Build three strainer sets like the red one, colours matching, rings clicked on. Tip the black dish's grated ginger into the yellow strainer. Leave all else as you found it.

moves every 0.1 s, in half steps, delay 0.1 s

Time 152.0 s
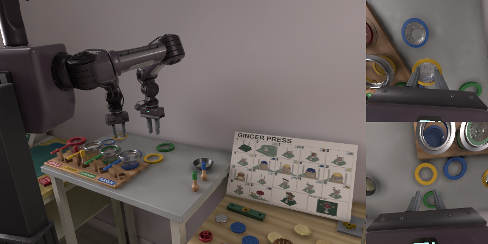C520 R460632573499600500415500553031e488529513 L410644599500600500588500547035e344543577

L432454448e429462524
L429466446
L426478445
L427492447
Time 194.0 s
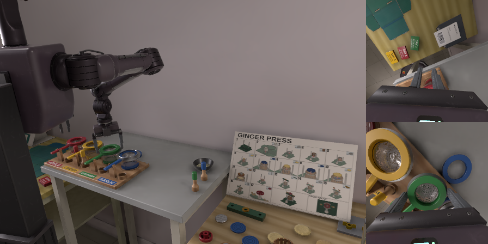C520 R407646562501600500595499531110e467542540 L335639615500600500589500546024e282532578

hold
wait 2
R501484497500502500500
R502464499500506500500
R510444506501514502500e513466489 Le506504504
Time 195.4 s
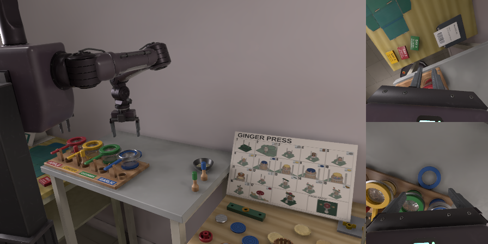C520 R426638578500600499599500487110e475537533 L335639615500600500589500546024e282532578

R511580508502512499500e483540515
R505562502
R503542496
R499518498
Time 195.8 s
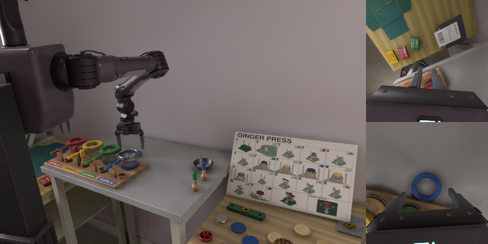C520 R428654581501600500598499479110e472545535 L335639615500600500589500546024e281533578

R501506497500500500500
hold
hold
R496508497
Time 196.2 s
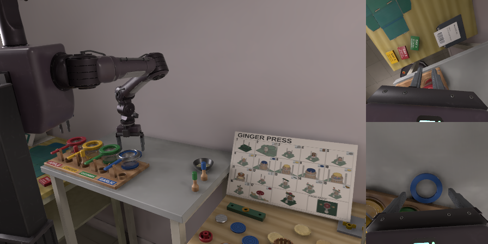C520 R428656580501600500598499479110e472547535 L335639615500600500589500546024e281533577

R496518497
R499524498
R501524497501500502500
R500520496
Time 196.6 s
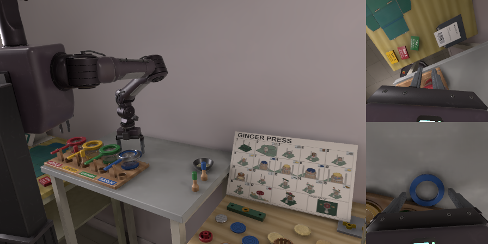C520 R428660581500600500598499479110e471549536 L335639615500600500589500546024e281533577

R501514497500500500474
R499506498
R499502498
hold
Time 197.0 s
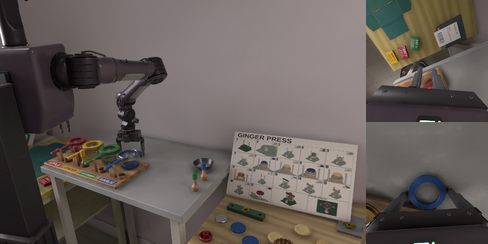C520 R428663580500600500598500479110e470551536 L335639615500600500589500546024e281533577

hold
hold
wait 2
R501480497
R501460497
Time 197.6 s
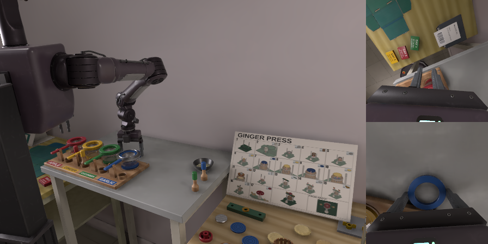C520 R428663581500600500598500479096e470551536 L335639615500600500589500546024e281533578

R499434498e513462494
R498414496e513452494
R500402496e516450488
R502402490500496500500e517452485
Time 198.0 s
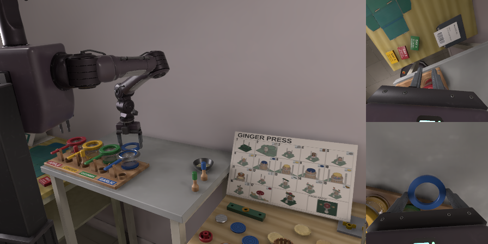C520 R428649581500600500598500479096e473543534 L335639615500600500589500546024e281533578

R505422460500482500500e524458472
R507450423500470500500
R510478402500464500500
R512496396500462500500
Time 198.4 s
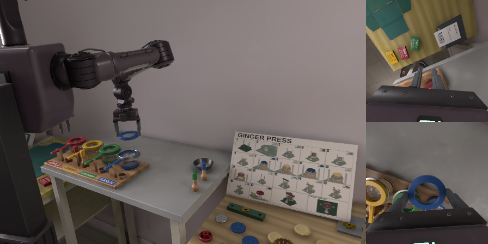C520 R429633572500600500600500491096e480534527 L335639615500600500589500546024e281533578

R512514401497462499500
R509526413497464499500
R504530440500470500500e513510476
R501530466500478500500 Le508494503
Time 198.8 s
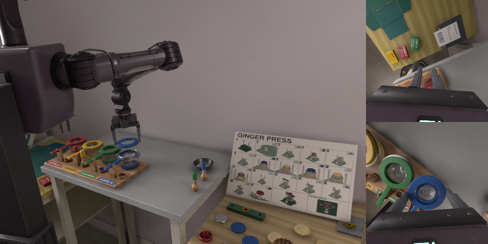C520 R431635551500600500598500520096e488536515 L335639615500600500589500546024e281533578

R499518485498488501500
hold
R499498498500500500500
R499498498
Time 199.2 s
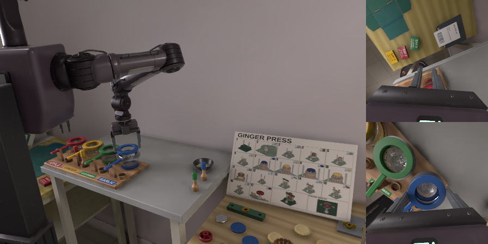C520 R431639547500600500595500531096e488537514 L335639615500600500589500546024e282532578

R499500498
R499506498
R501514497
R501518497502500499500
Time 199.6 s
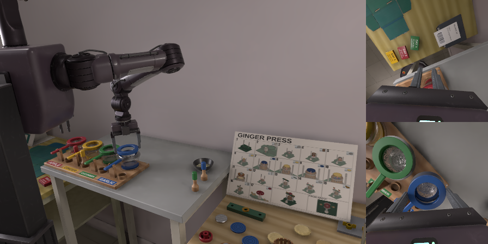C520 R431640547500600500595500530096e488537514 L335639615500600500589500546024e282532578

R499518498
R499514498
R499510498
R499508498
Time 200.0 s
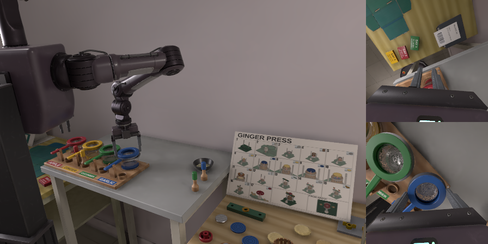C520 R431644547500600500595500530096e488539515 L335639615500600500589500546024e282532578

R499510498
R501514497
R501522497
R501528497
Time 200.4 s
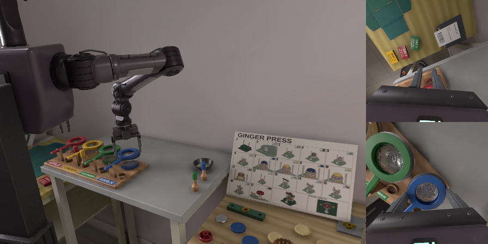C520 R431645547500600501595499531097e488540515 L335639614500600500589500546024e282532578

R501532497
hold
hold
R504512498502500499514
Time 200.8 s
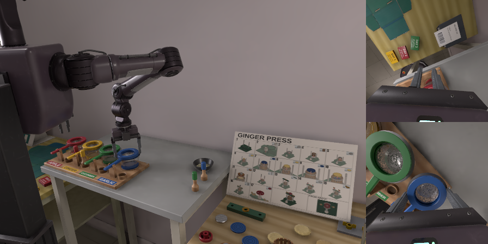C520 R431646547500600500595500531097e488541515 L335639614500600500589500546024e282532578

R504502498
R504500498
hold
R499498494
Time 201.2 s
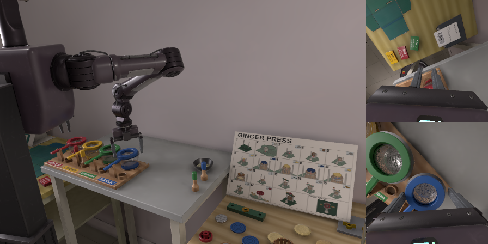C520 R432646547500600500595500531110e488541515 L335639615500600500589500546024e282532578

hold
hold
hold
hold
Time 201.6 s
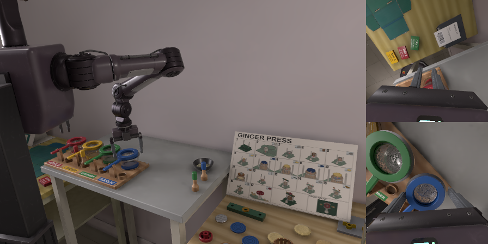C520 R431646547500600501595500531110e488541515 L335639615500600500589500546024e282532578

hold
hold
R499482498
R499468498500502500460
R499476498
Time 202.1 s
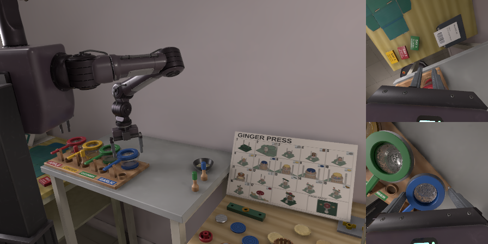C520 R431645547500600501595500531110e488540514 L335639615500600500589500546024e282532578

hold
R501498497
hold
hold
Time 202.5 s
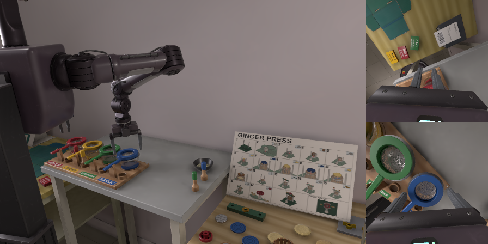C520 R431642547500600501595500530098e489539514 L335639615500600500589500546024e282532578

hold
hold
hold
hold
R499504498e496494511
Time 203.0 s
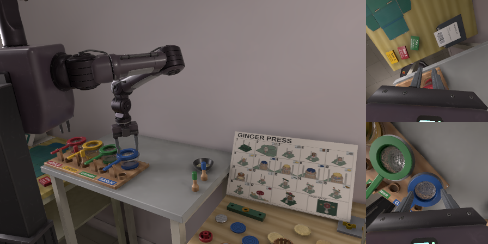C520 R432642547500600501595500530070e489539513 L335639615500600500589500546024e282532578

R499508498e496496511
R499510498e497502508
R499514498e497506508
R499516498e497508508
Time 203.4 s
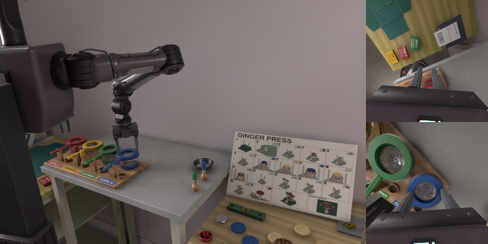C520 R431643547500600501595500530070e488538514 L335639615500600500589500546024e282531578

R499522498e497514508
R501528497
R501532497
R499532498
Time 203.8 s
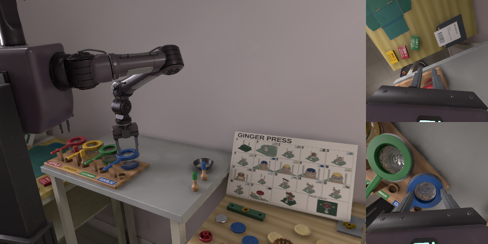C520 R432643547500600501595500530070e488539514 L335639614500600500589500546024e282532578

R499532498499500498500
hold
hold
R499514498
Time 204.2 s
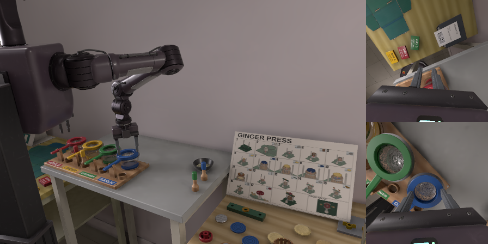C520 R432643547500600500595500530070e488539515 L335639614500600500589500546024e283532578

R499498498
R499492498
R498490496502500499540
hold
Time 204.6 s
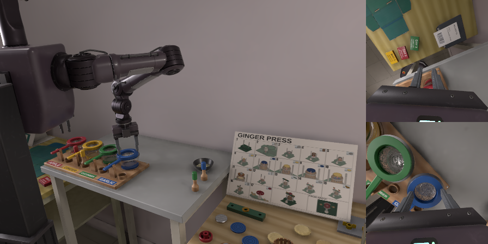C520 R432643547500600500595500530070e488539515 L335639615500600500589500546024e282532578

R499494494
hold
hold
hold
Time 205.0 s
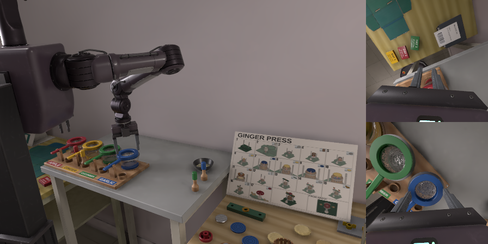C520 R431642547501600501595499530089e488538514 L335638615500600500589500546024e282532578

hold
hold
hold
hold
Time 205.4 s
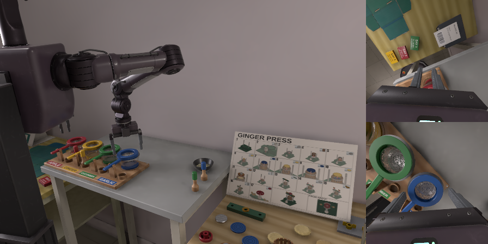C520 R431642547501600500595499530110e488538514 L335639615500600500589500546024e282532578

hold
hold
R499510498
R499518498
R499514498
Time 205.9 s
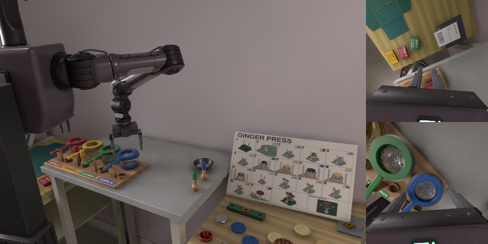C520 R431643547501600500595499530110e488539514 L335639615500600500589500546024e282532578

R499508498500500500474
R501504497
R501502497
hold
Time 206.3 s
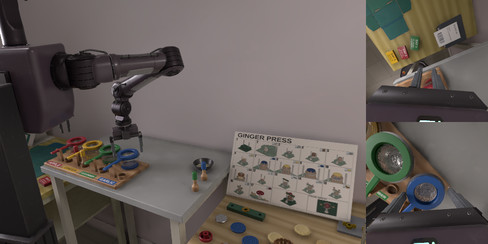C520 R431645547501600500595499530107e488540515 L335639615500600500589500546024e282532578

hold
R499500498
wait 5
R499494498
R499486498
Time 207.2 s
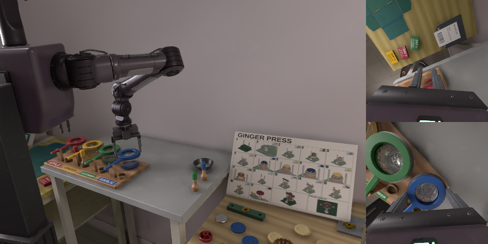C520 R431645547501600500595499530096e488540515 L335639615500600500589500546024e282532578

R499488498
hold
R499496498
hold
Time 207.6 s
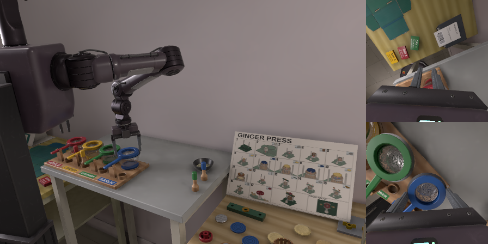C520 R431643547501600500595499530096e488539515 L335639615500600500589500546024e282532578

hold
R500506496
R502510495500500500514
R500508496
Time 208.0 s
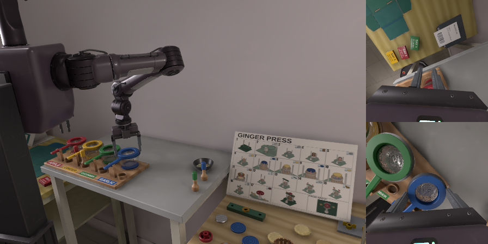C520 R432644547501600500595499530096e488540515 L335639615500600500589500546024e282532578

hold
R499500498
hold
hold
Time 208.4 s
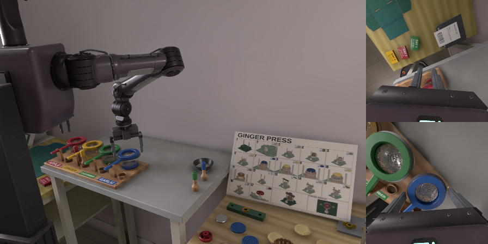C520 R432645547501600500595499530110e488540515 L335639615500600500589500546024e282532578

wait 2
R500482496
R505466493500498500460
R529462477500496500460e518478455
R555466458500496500460e531480418
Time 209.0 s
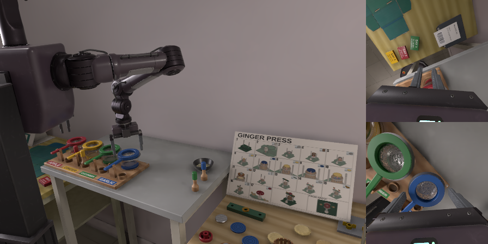C520 R432641546500600500595500531110e489539513 L335639615500600500589500546024e282532578

R573474444500496500500e534492388
R582482440500496500500e526504371
R582488440500496500460
R580490441499494498460
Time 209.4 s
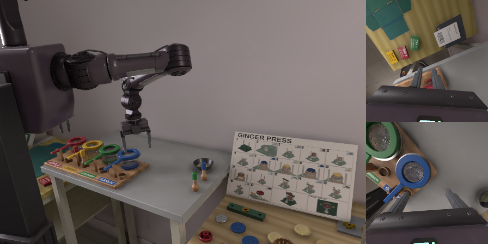C520 R447635536500600500594500534088e496537488 L335639615500600500589500546024e282532578

R577492440499494498467
R580494441500496500500
R580498441500496500500e469508395
R579500439499494498500e469488417
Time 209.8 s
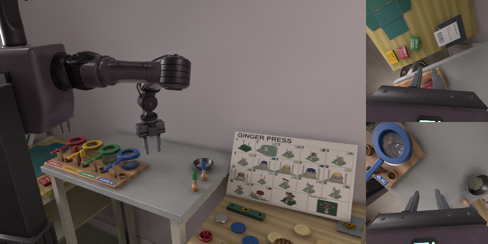C520 R465634523500600501593500538041e492543458 L335639615500600500589500546024e282532578

R581500438499494498500e467476432 Le505502502
R583500442501494497500e467480442
R581502443e469488451
R578506442500496500500e475494463
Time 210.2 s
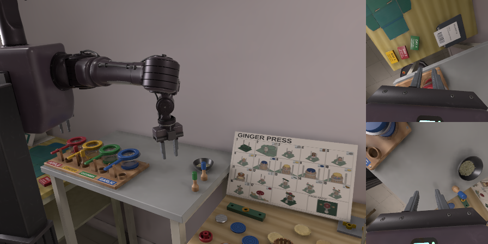C520 R484634509500600500591500542041e484539440 L335639615500600500589500546024e282532578

R575510443500494500500e481494474
R568514449500494500500e488494484
R550520462499496498500e497500495
R528520475499496498500e500500500
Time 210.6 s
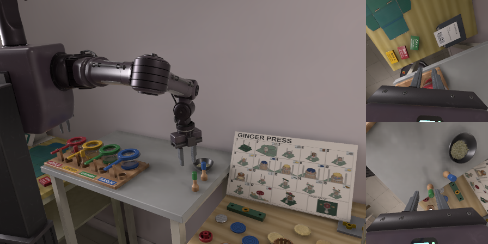C520 R501637497500600501589500545041e479537433 L335639615500600500589500546024e282532578

R511510490
hold
hold
hold
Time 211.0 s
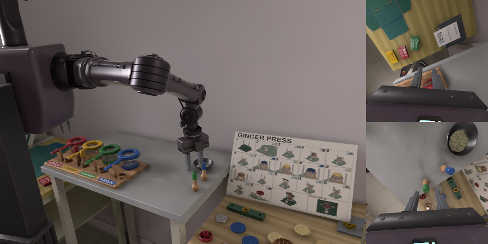C520 R505640494500600500588500547041e479538433 L335639615500600500589500546024e282532578

hold
R499500498
R497506499
R495518498
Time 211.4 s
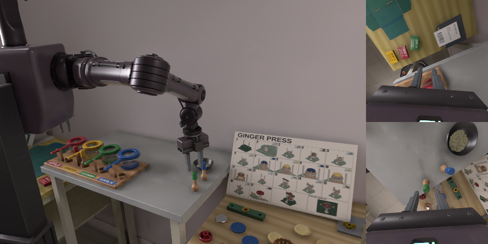C520 R505640494500600500588500547041e479538433 L335639615500600500589500546024e282532578

R496528497
R496534497
R497530499
R497522499
